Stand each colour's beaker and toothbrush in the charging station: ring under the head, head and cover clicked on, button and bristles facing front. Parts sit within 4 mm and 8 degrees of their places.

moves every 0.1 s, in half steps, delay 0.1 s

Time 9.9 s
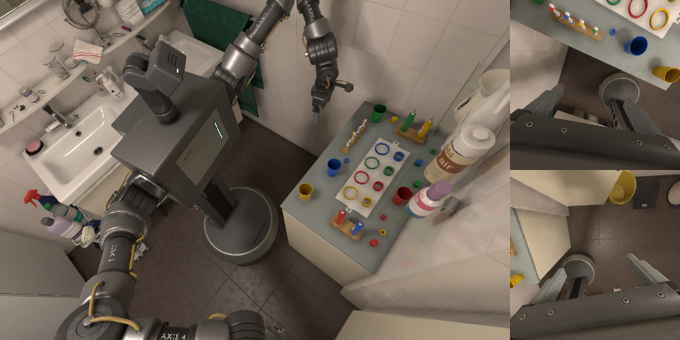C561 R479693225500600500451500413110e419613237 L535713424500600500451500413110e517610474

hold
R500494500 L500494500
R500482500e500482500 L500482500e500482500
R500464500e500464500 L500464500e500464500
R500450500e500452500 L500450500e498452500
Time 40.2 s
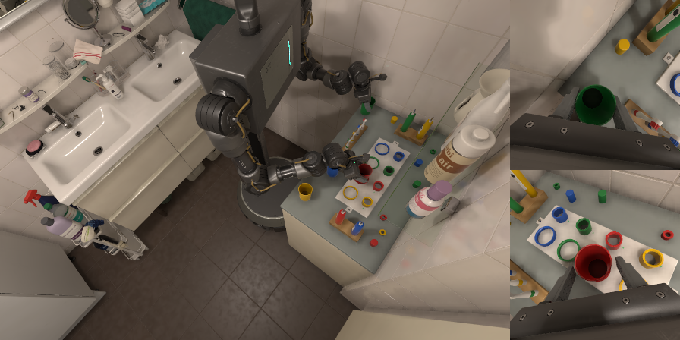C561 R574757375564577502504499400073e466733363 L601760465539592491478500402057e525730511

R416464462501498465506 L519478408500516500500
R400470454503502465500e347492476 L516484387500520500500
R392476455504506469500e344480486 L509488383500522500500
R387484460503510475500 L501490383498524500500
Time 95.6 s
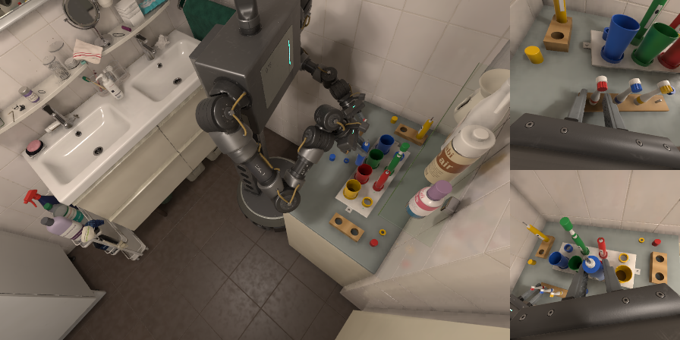C561 R571714377564574481471500404027e492719338 L590769440550562439423500437029e510724528

R598524565
R602532560
R605540554
R605546543
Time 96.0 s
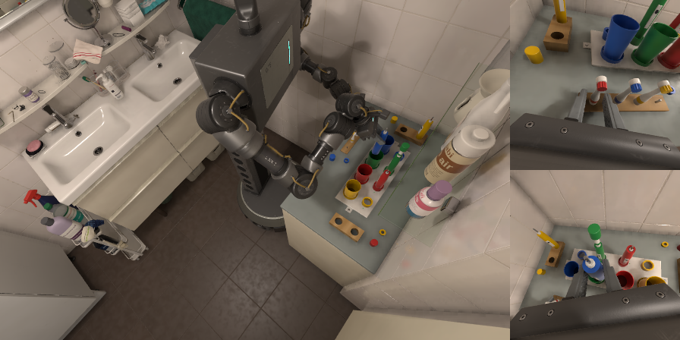C561 R591719390564574479469500405027e507713348 L590769440550562439423500437029e510724528

R604554535500496500500
R599560528500494500500
R587564518502492500500
R572562508502492498500
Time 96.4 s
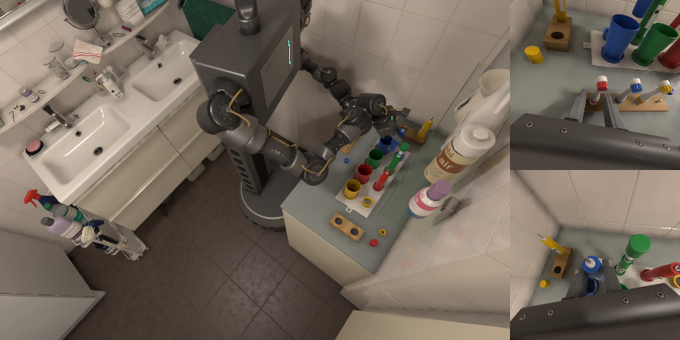C561 R611730396564575480471499404027e517707357 L590769440550562439423500437029e510724528

R553556500502492498500
R538546497
R523530495
R510512497500498500500
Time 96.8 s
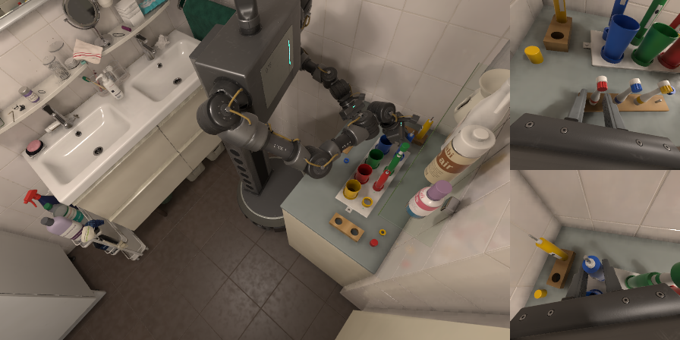C561 R621740397565574484475500403027e520704362 L590769440550562439423500437029e510724528

hold
hold
hold
R500500498
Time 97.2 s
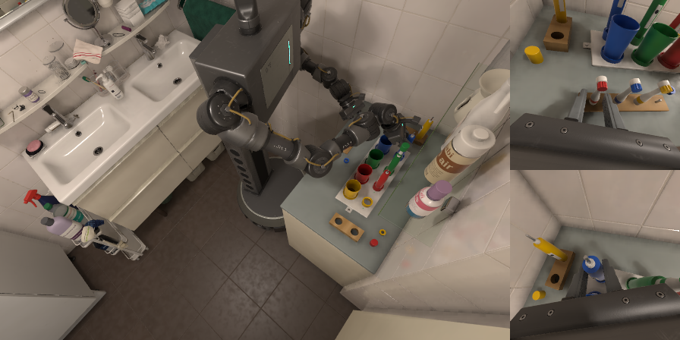C561 R622741397565574484476500403027e521704363 L590769440550562439423500437029e510724528

hold
L498500502
hold
L500500502
hold
L500500500
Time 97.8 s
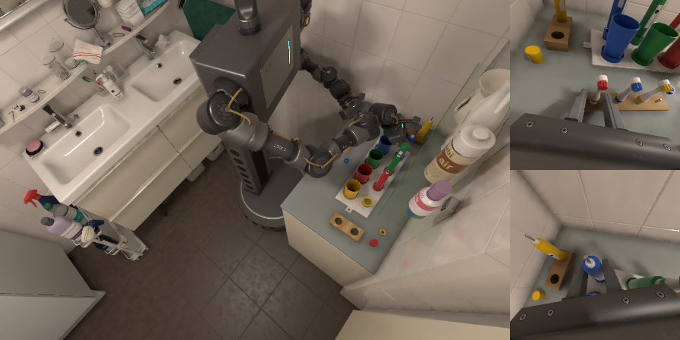C561 R622741397565574484476500403027e521704363 L590769440550562439423500437029e510724529

hold
R498502500
R498506498
R498514498
R500520498
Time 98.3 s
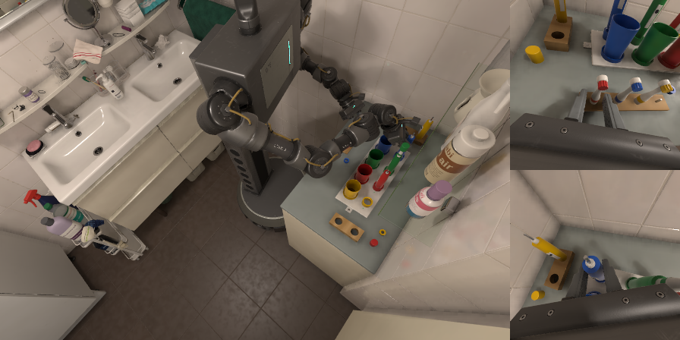C561 R621742396565574484476500403027e521704363 L590770440550562439423500437029e510724529

R500524500
R500522500
R498520500
R498518500
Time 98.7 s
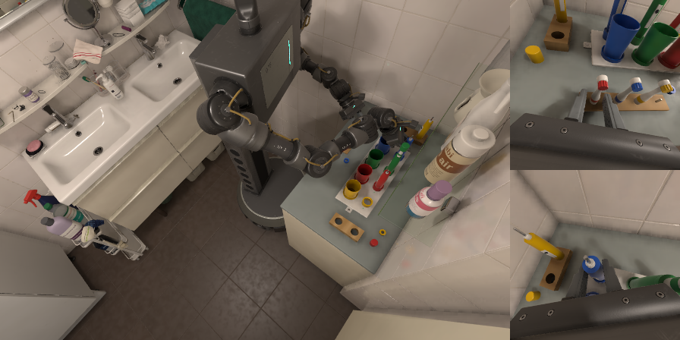C561 R622747396565574484476500403027e520705363 L590770440550562439423500437029e510724529

R500512500
R500504500
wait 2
R500500500500500500517 L500500500500500500471
hold
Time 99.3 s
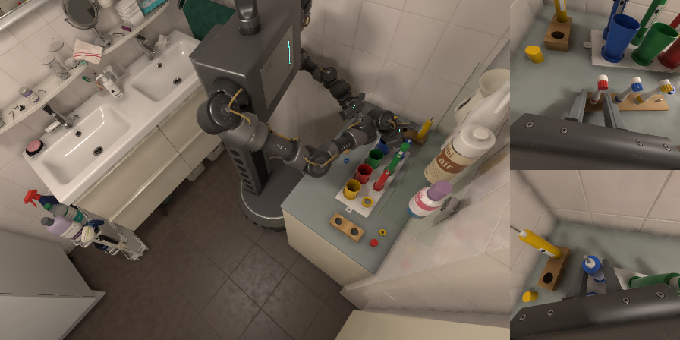C561 R622749396565574484476500403027e520705364 L590770440550562439423500437029e510724529

hold
hold
hold
hold
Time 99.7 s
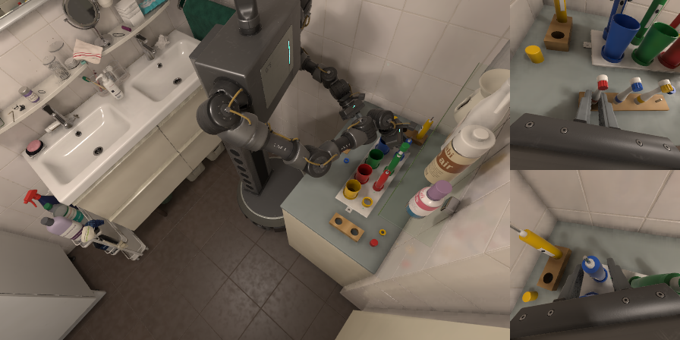C561 R622749396565574484476500403044e520705364 L590770440550562439423500437013e510724529

R492498501 L500496500
R471492506 L500484500
R446488506500494500500 L500470500
R423482501500482502500 L502456498
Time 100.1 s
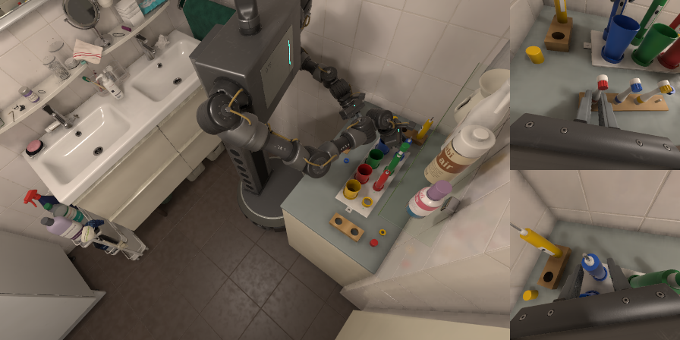C561 R620748397565574484476500403044e519706363 L590769440550562439423500437013e510724529

R411482487500468502500 L509450491500498500500
R398486478500460502500 L521450477500494500500
R389492474500458500500 L531452461500494500500
R383502476500460500500 L534458445500494500500
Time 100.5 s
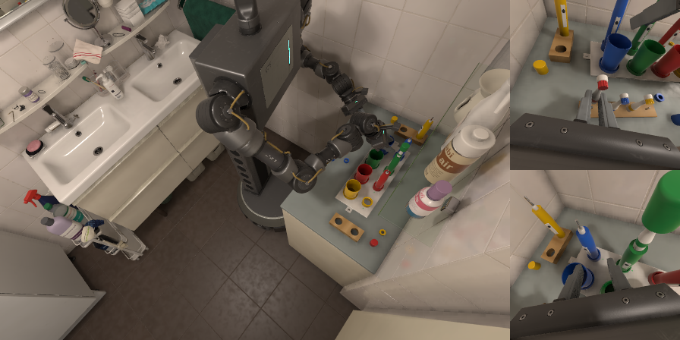C561 R603745396566575496494500400044e504716353 L592760438551562440424500435013e514724529

R382516483500462498500e372558498 L533460437500494500500
R384536496501464496500 L530462429
R394554509501466494500 L524464426500496500500
R408574523501468494500 L517466421500496500500
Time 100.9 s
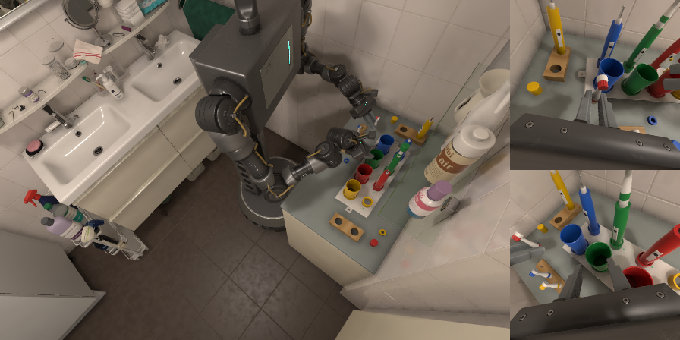C561 R580747393566574514520500402044e480728351 L598752427553562442426500433013e522728518

R432582530503472493500 L510466418
R458584528503478493500 L506464416500498500500
R481576519503484493500 L502462417
R495564511 L496464418
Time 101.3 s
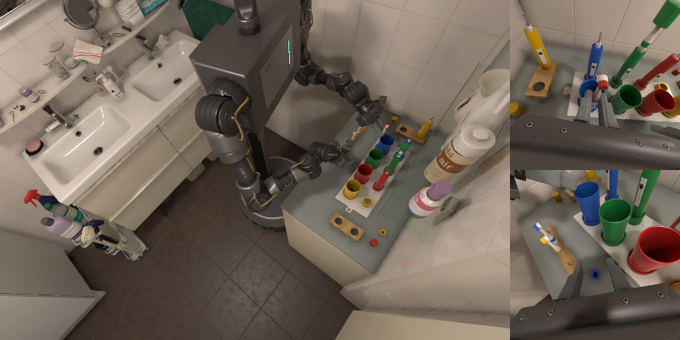C561 R566762397565571527538500408044e465729343 L601745410554562443428500431013e526732501

R503546504500496500500 L494466418
R502524502 L490466419500502498500
R502506500500500500500 L487466421
L482466420500504500500
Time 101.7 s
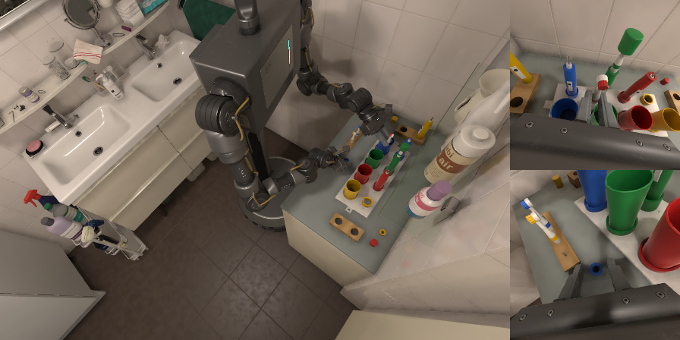C561 R566772399565570530542500409044e463730344 L600738394554561443427500431013e531733486

L480464414500504500500
L477464410500506500500
L476466415500506500500
L475470425500506500500
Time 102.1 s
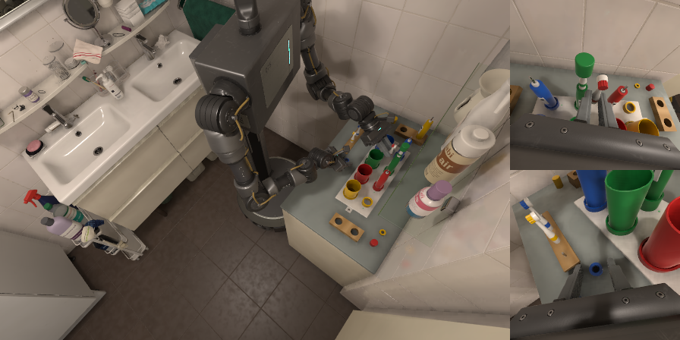C561 R566772399565570530542500409044e463730344 L596731377553561441426500433013e541729474

L479476436500506500500
L487488449500506500500
L493496465
L497500482
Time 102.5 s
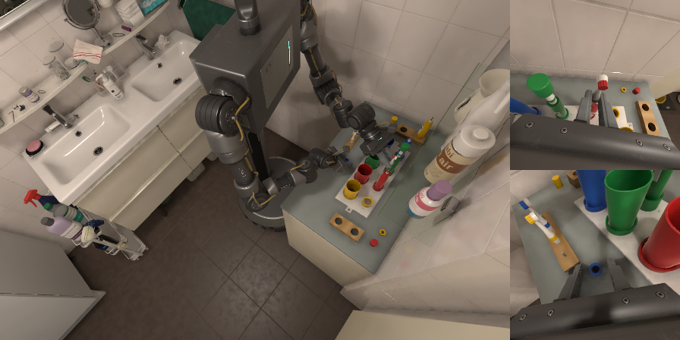C561 R566772399565570530542500409044e463730344 L592726364550561439423501436013e546726463

hold
hold
L500500502
hold
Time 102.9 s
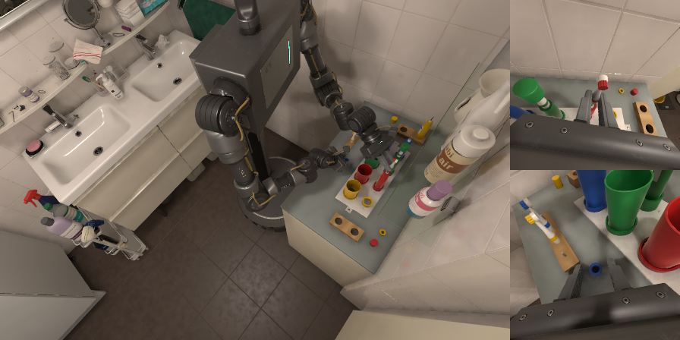C561 R566772399565570530542500409044e463730344 L592726361550561439423501437013e546725462

L500502500
L500504500
L500510502
L498516502
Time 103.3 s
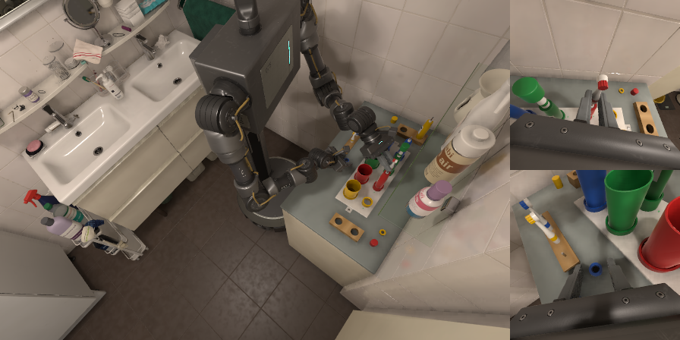C561 R566772399565570530542500409044e463730344 L592727361550561439423501437013e545725462

L498520502
L500526500
L500532500
L500540498
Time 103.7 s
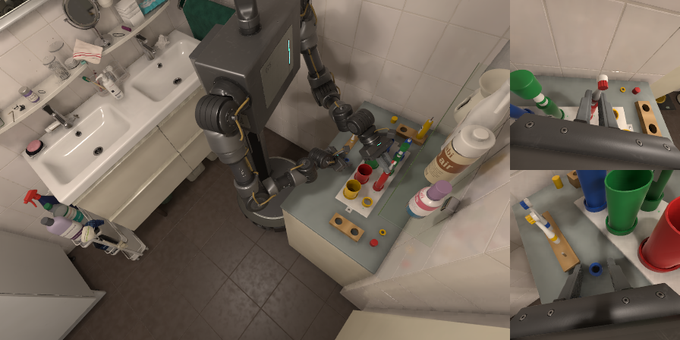C561 R566772399565570530542500409044e463730344 L592731362550561439423500437013e544726463

L504544497
L504544499
L504532499
L502510502
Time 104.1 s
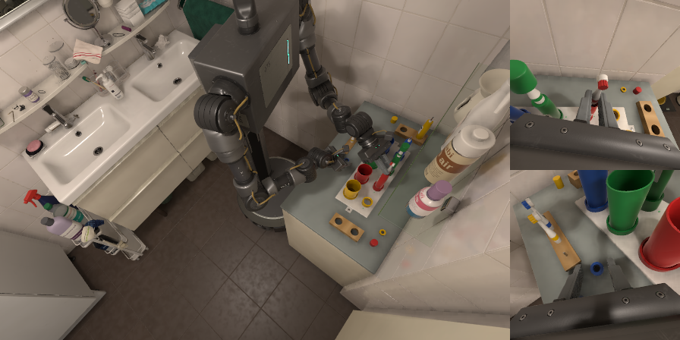C561 R565772399565569530542500409044e463730344 L592733361551559437423500437013e541727464

L500492502
L502488500
L500488500500500502500
hold
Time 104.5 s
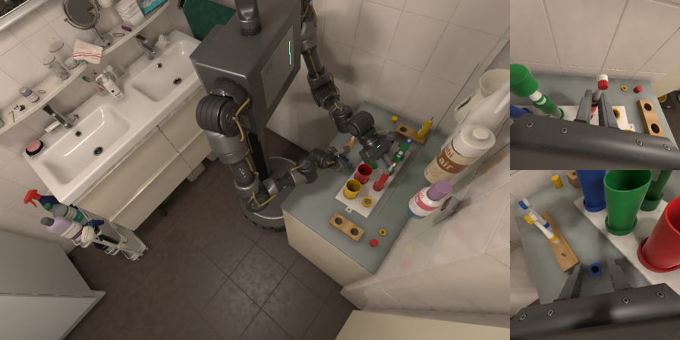C561 R566772399565570530542500409044e463730344 L592733361550562439423501437013e542727463

hold
L500498500
hold
hold
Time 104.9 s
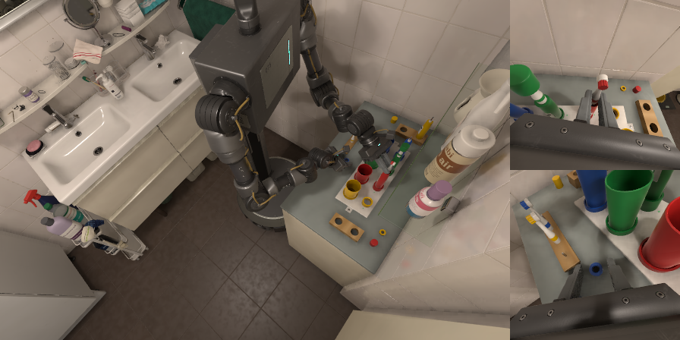C561 R566772399565570530542500409044e463730344 L592732362550561439423500437013e542727463

L502498500
hold
hold
hold
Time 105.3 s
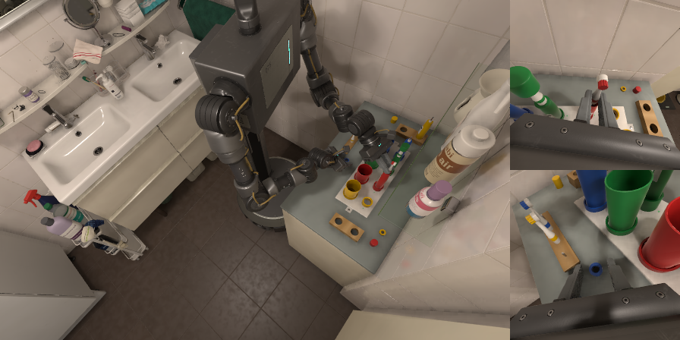C561 R566772399565570530542500409044e463730344 L592732362550561439423500437013e542727463

L500506500
R498500500500500500474 L500510500500500500523
L498510500
hold
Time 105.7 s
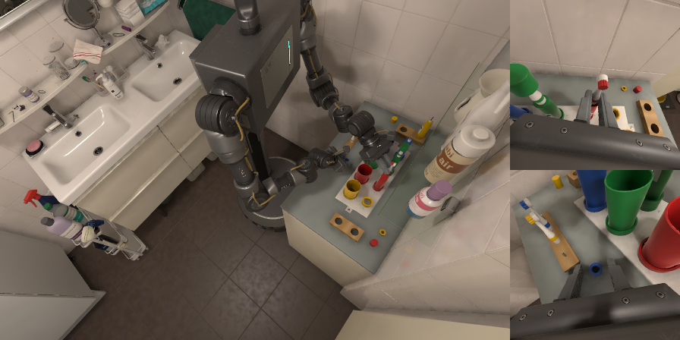C561 R566772399565570530542500409040e463730344 L592733361550562439423500437013e541727463

hold
hold
hold
L498498502
R500494500 L493482509
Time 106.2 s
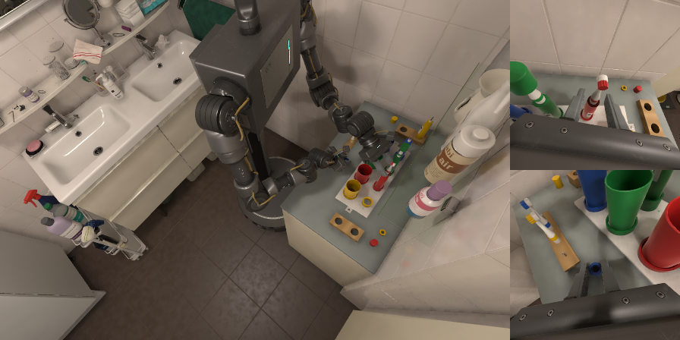C561 R566772399565570530542500409022e463730344 L592734362550562439423500437036e541727463

R502488500 L489468522
R502480500 L496474545500498500500
R504478501 L510494569500496500512
R508474503500502500500 L527514591500492500500
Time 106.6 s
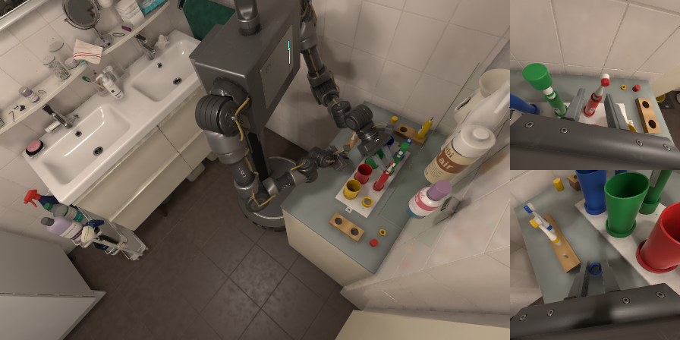C561 R566770399565570530542500409022e463730344 L591729368550562439423500436036e543727466

R513470504 L541522603500490500500
R515466506500502500500 L553526601500490500500
R519464505500502500500 L560528596500490500500
R525462503500504500500 L565528590500488500500e460510530
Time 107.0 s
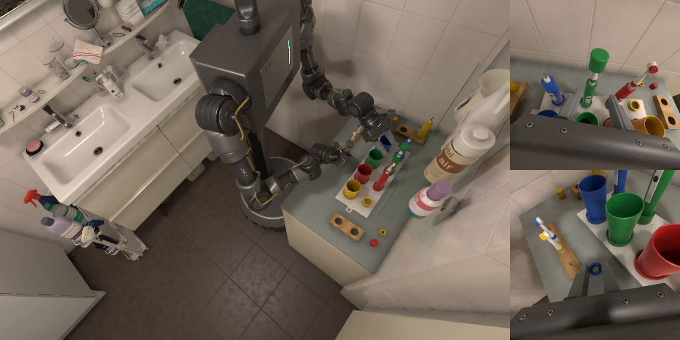C561 R568763400566569529541500409022e466729344 L599733387554561442427500432048e535731478

R531462502500506500500 L571526589500486500500e484506527
R535460503500506500500 L581526587502486500500e501502520
R535460505500506500500 L585528583502486500500e512498514
R537460503500508500500 L592526578502484502500
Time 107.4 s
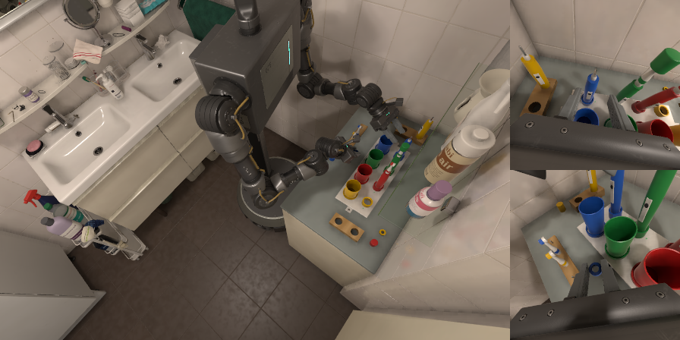C561 R574756400567570527537500407022e472729346 L614739404559562448433500425048e530733483

R539460502500510500500 L597524571502484502500
R541462502500510500500 L600522562502482502500
R542462500500510500500 L598522550502482502500
R545462502500512500500 L588524534500484502500
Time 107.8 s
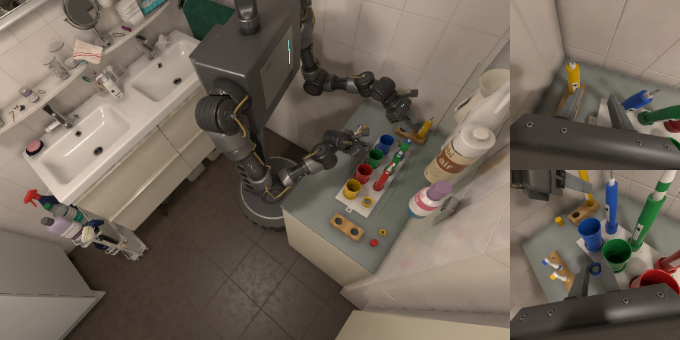C561 R582748401568569523532500405022e479728350 L633744417563563455442500418048e537731485

R548462499500514500500 L575526515500488502500
R550462499500516500500 L552528499
R552462499500516500500 L537524489
R554464498500518500500 L517516491
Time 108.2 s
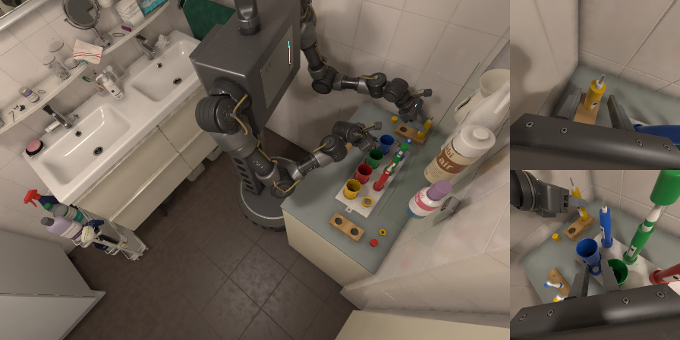C561 R592741401570570516522501402022e489725354 L647749420565564460448500415048e546728483

R558462496500520500500
R562462495500524500500
R562466493498524500500
R563468491498526498500
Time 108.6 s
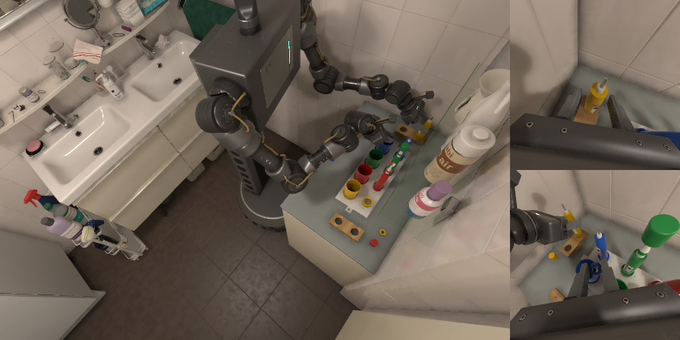C561 R603734400571570506508501400022e500720357 L648750419566564460448500415048e548728483

R561472491500524498500
R557476492500524500500
R551480493500522500500
R543488492500518500500
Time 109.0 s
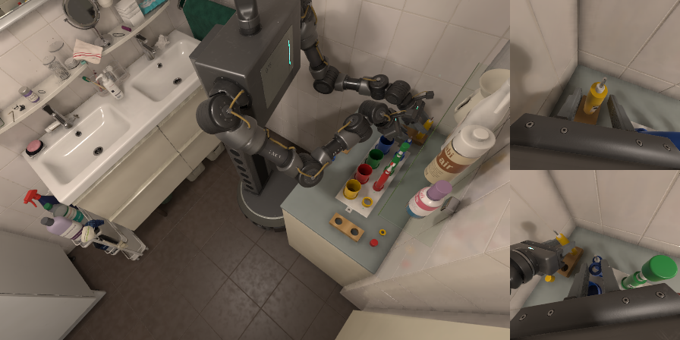C561 R615729398571570494491500400022e513711358 L648750419566564460448500415048e548728483

R535494493500514500500
R521498495
L500500498
hold
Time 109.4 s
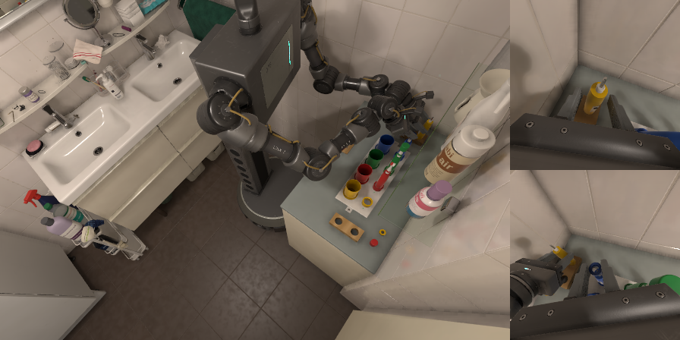C561 R622728397570570488483500401022e520705361 L648750419566564460448500415048e548728483

hold
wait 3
L498500500
hold
hold
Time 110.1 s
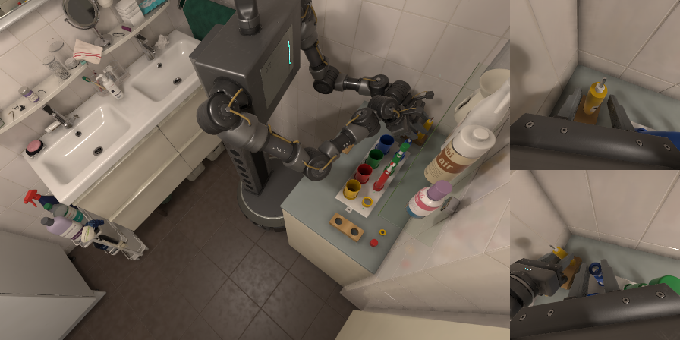C561 R622727397571570488483500401022e520705361 L648750419566564460448500415048e548728483

hold
R498508500
R498518498
R498526498
R498530498
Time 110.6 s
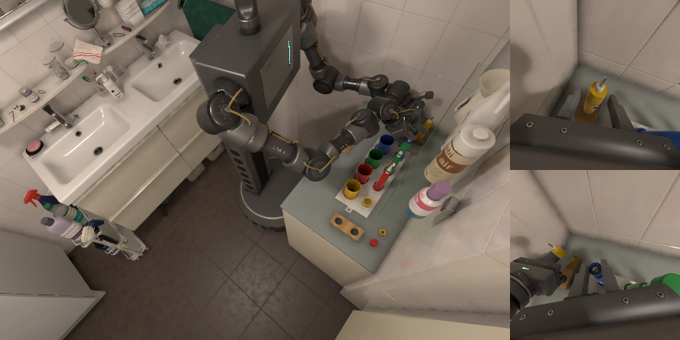C561 R621730397571570488483500401022e519705361 L648750419566564460448500415048e548728483

R498528500
R500526500
R500518500
R500514500
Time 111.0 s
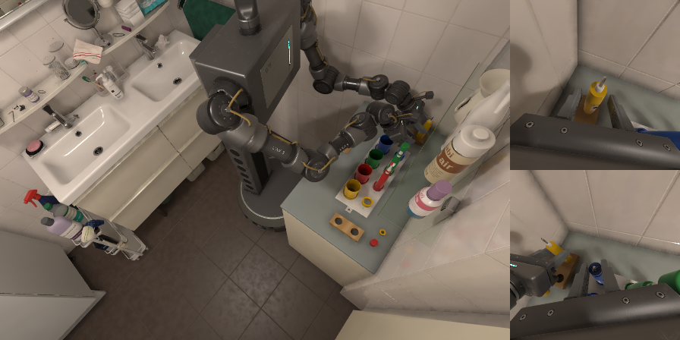C561 R621735397571570488483500401022e518706360 L648750419566564460448500415048e548728483

R498508500
hold
hold
hold
L500500502
